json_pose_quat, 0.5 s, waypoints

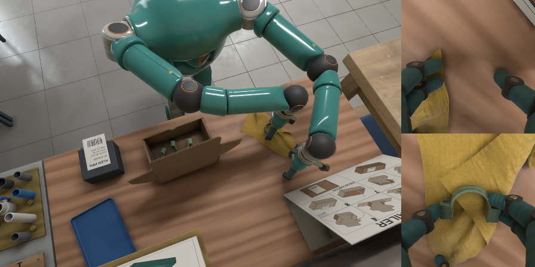R 485 195 812, 0 1 -100, -67 74 0, 58, tips 0 -39 145, 12 30 146, -12 42 147. L 633 202 797, -1 1 -100, 64 -77 -2, 60, tips 0 39 145, 12 -38 147, -12 -38 146. Base. Camera 715 -179 1646, -33 13 -93, 33 94 1
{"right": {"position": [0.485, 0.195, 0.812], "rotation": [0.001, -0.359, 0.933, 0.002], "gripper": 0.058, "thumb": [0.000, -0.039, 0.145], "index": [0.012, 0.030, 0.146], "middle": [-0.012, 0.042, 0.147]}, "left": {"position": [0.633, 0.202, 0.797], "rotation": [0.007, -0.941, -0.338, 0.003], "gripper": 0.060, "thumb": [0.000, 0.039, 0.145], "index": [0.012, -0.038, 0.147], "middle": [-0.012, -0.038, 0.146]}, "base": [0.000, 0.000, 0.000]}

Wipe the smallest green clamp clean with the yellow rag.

{"right": {"position": [0.432, 0.178, 0.804], "rotation": [0.005, -0.360, 0.933, 0.002], "gripper": 0.043, "thumb": [0.000, -0.005, 0.136], "index": [0.012, 0.011, 0.141], "middle": [-0.012, 0.013, 0.141]}, "left": {"position": [0.633, 0.204, 0.780], "rotation": [-0.002, -0.941, -0.338, 0.003], "gripper": 0.065, "thumb": [0.000, 0.041, 0.145], "index": [0.012, -0.037, 0.148], "middle": [-0.012, -0.045, 0.148]}}
